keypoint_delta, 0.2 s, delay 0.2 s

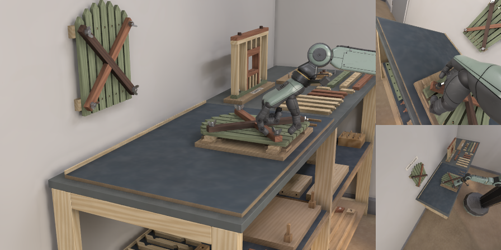R 266 496 1518, 0 100 0, -100 0 -6, 38, tips 19 17 139, 20 94 139, 8 53 89, -13 48 79. Base. Camera 580, -1 29 96, 100 2 0

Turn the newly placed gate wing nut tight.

R508500496505501500496501500t501499501i499503502m500500500r500500500 B500500500
